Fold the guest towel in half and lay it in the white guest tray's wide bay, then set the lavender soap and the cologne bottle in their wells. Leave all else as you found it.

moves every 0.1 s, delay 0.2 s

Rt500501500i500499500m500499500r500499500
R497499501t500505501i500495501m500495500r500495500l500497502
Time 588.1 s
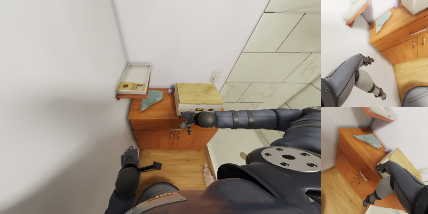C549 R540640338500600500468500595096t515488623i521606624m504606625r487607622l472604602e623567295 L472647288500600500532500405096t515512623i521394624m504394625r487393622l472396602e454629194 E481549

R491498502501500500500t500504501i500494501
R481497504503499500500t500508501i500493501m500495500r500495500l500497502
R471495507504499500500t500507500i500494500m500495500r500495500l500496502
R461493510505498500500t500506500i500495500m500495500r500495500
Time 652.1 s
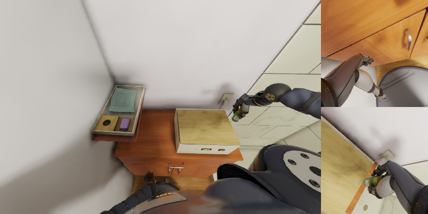C549 R611617342507597478499522598029t516525624i522569626m504569626r487563621l473565609e636543257 L488747276508597476531474408096t515512623i521394624m504394625r487393622l472396602e454631232 E481549

R450478499500491500500
R449481499500492501500
R448484498499493501500
R447487498499493501500
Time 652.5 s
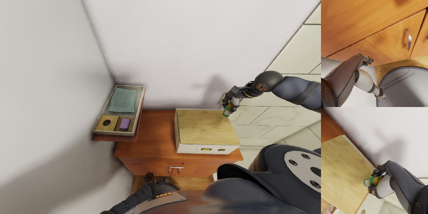C549 R591606342511597479486522596029t515525624i522569626m504569626r487563621l473565609e636544262 L488747276508597476531474408096t515512623i521394624m504394625r487393622l472396602e454631232 E481549

R446489498499493502500
R446490498500493502500
R446491497500493502500
R446492496499493502500
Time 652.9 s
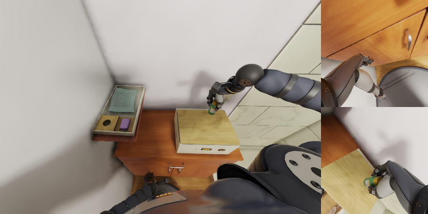C549 R568601341511597479475523594029t515525624i522569626m504569626r487563621l473565609e633547276 L488747276508597476531474408096t515512623i521394624m504394625r487393622l472396602e454631232 E481549

R446494496499494502500e476508548
R445495496500494501500
R445495495500494501500
R446495494499494502500
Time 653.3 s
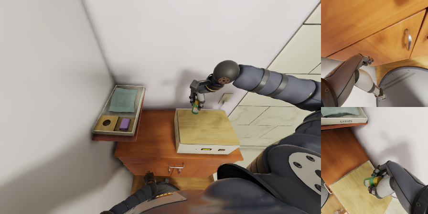C549 R545597340511597480466523591029t515525624i522569626m504569626r487563621l473565609e625552295 L488747276508597476531474408096t515512623i521394624m504394625r487393622l472396602e454631232 E481549

R446496495500494502500
R446496494500494502500e456502538
R446497493500494501500e453500535
R446497493500494501500e451501531
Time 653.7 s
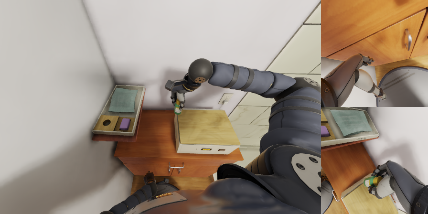C549 R521596338511597480457522587029t515525624i522569626m504569626r487563621l473565609e609555315 L488747276508597476531474408096t515512623i521394624m504394625r487393622l472396602e454631232 E481549

R446497493500494502500e451502526
R446497493500495502500e449501523 Le499501499
R446498492500495501500t502518496i499486496m501492497e447499519
R446498491501495501500
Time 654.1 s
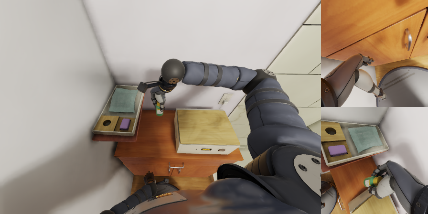C549 R498595335511598481449522583029t515525624i522569626m504569626r487563621l473565609e588556328 L488747276508597476531474408096t515512623i521394624m504394625r487393622l472396602e455631232 E481549

R446498491501495501500
R447499490500495501500
R447499490500494501500
R447500490501495502500
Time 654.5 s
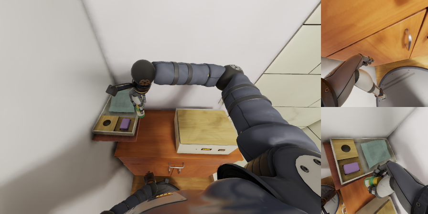C549 R475594332512598482443521579030t515524624i521569626m505569625r487563621l473565609e565555335 L488747276508597476531474408096t515512623i521394624m504394625r487393622l472396602e454631232 E481549

R448501490501495502500e451498496
R451503491501496501500e454496494 Le498501499
R456505492501496501500
R462506493501497501500
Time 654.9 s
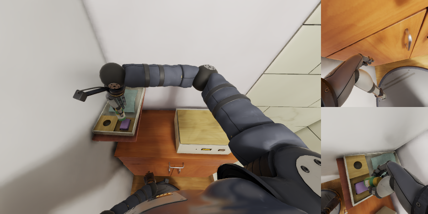C549 R452595328512598483436520575030t515524624i521569626m505569625r487563621l473565609e543555335 L488747276508597476531474408096t515512623i521394624m504394625r487393622l472396602e455631232 E481549

R470507495501498501500
R479507497
R487505498500499501500
R493503499
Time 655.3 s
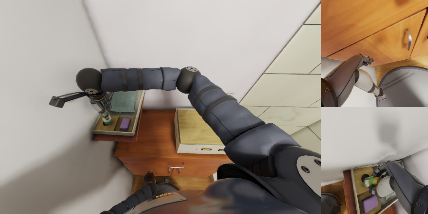C549 R437598325512598485434519572030t515524624i521569626m505569625r487563621l473565609e528555332 L488747276508597476531474408096t515512623i521394624m504394625r487393622l472396602e454631232 E481549

R497502500
hold
hold
hold
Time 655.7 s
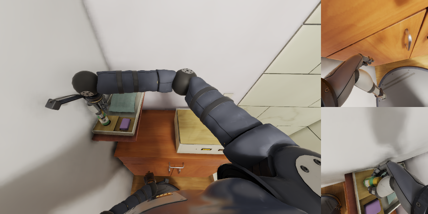C549 R433599325511598485433519572030t515524624i521569626m505569625r487563621l473565609e524556330 L488747276508597476531474408096t515512623i521394624m504394625r487393622l472396602e454631232 E481549

R500500500501500499500
R500501500502500499500
R500502500503500499500
R500504499503500499500
R500506499502500499500
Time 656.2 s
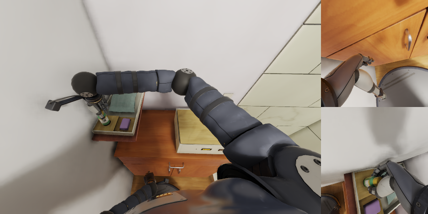C549 R434600325512598487433518572030t515524624i521569626m505569625r487563621l473565609e524556330 L488747276508597476531474408096t515512623i521394624m504394625r487393622l472396602e454631232 E481549

R500508499502500499500
R500508500
R500509500
R501509500
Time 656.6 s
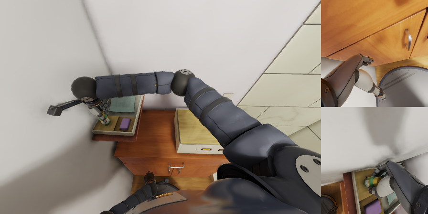C549 R434602325514599490433516573030t515524624i521569626m505569625r487563621l473565609e523556330 L488747276508597476531474408096t515512623i521394624m504394625r487393622l472396602e454631232 E481549

R501508500
R500505500
R500503500
hold
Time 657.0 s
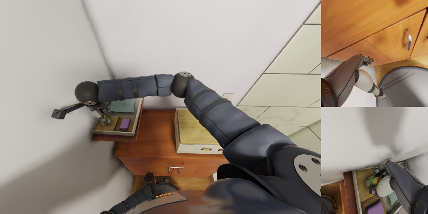C549 R434606325514599490433517573030t515524624i521569626m505569625r487563621l473565609e523559330 L488747276508597476531474408096t515512623i521394624m504394625r487393622l472396602e454631232 E481549

hold
R500500499t502515497i499490498m500494498
Rt500505499i500497499m500498499
Rt500499500i500501500m500501500r500501500l500501500
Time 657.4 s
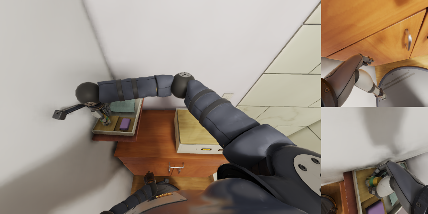C549 R434607325514599490433516573030t515524624i521569626m505569625r487563621l473565609e523559330 L488747276508597476531474408096t515512623i521394624m504394625r487393622l472396602e454631232 E481549

Rt500498500i500502500m500502500r500503500l500502500
Rt500497500i500503500m500503500r500504500l500504500
Rt500496500i500504500m500504500r500505500l500505500
Rt500494500i500506500m500506500r500511500l500512500
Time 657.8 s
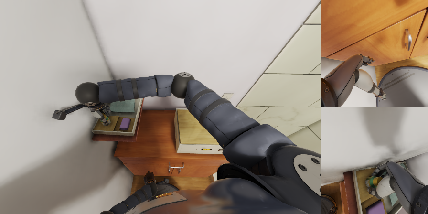C549 R434607325514599490433516573034t515522625i521571626m504571626r487564621l473566609e523559330 L488747276508597476531474408096t515512623i521394624m504394625r487393622l472396602e454631232 E481549

Rr500511500
Rt500497500l500508500
hold
hold
